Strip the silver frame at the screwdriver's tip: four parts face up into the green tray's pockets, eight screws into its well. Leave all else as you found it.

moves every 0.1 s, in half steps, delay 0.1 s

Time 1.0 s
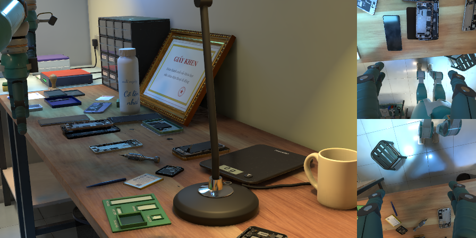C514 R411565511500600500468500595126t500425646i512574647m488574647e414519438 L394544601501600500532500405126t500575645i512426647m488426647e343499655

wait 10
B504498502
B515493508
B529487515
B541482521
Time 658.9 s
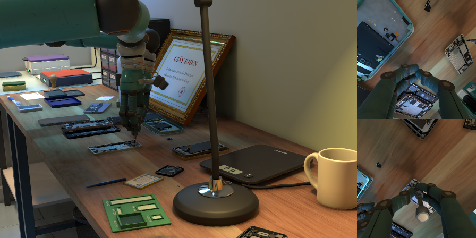C514 R469582558500600500468500405004t500490645i512510646m488513646e470507485 L466587595481595477466472410000t500506645i512496646m488497646e405526628

hold
R500504500
R500504500e499492504
R500504500e499492504
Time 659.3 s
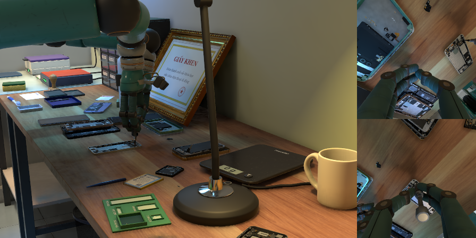C514 R469583558500600500468500405004t500490645i512510646m488513646e470507486 L466587595481595477467472410000t500506645i512496646m488497646e405526628

R500506500
hold
Rt500517492i500492497m500482492
Rt500519490i500490496m500480491
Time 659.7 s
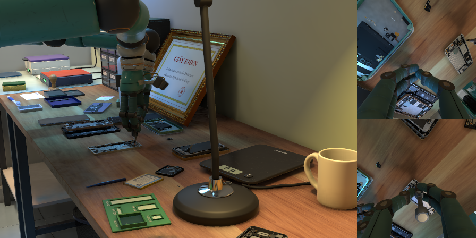C514 R469583558500600500468500405004t500490645i512509646m488513645e470506486 L466587595481595477467472410000t500506645i512496646m488497646e405526628

Rt500521489i500488495m500479490
hold
Ri500489495
hold
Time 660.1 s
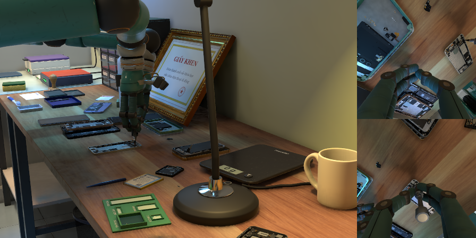C514 R469583558500600500468500405003t500490645i512509646m488512645e470506486 L466587595481595477466472410000t500506645i512496646m488497646e405526628

hold
hold
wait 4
R500504498
R500500498
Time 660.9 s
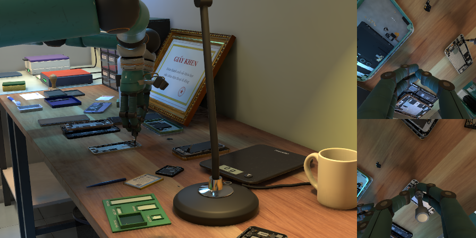C514 R469583558500600500468500405003t500490645i512509646m488512645e470506486 L466587595481595477466472410000t500506645i512496646m488497646e405526628

R500498498
R500498500
Rt500516492i500493497m500483492
R500500500t500515493i500494498m500484493
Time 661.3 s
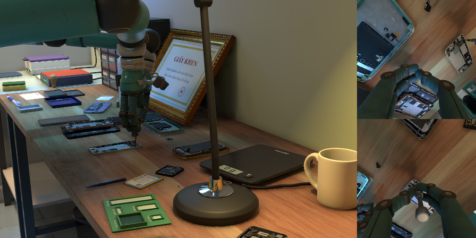C514 R469583558500600500468500405003t500490645i512509646m488512645e470506486 L466587595481595477467472410000t500506645i512496646m488497646e405526628

R500502500
R500504500
R500504500
hold
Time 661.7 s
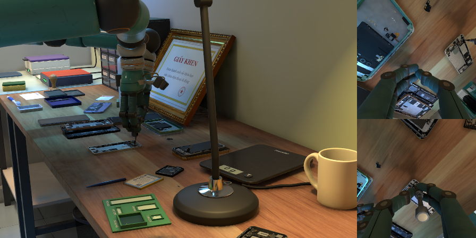C514 R469583558500600500468500405004t500490645i512510646m488513645e470506486 L466587595481595477466472410000t500506645i512496646m488497646e405526628

Rt500517491i500492496m500482492
Rt500519490i500490495m500481491
Rt500521488i500488494m500479490
Ri500489495
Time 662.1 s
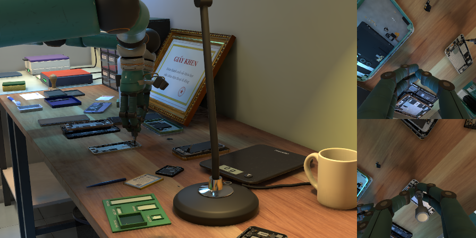C514 R469583558500600500468500405003t500490645i512509646m488513645e470506486 L466587595481595477467472410000t500506645i512496646m488497646e405526628

Rt500521489
hold
hold
hold
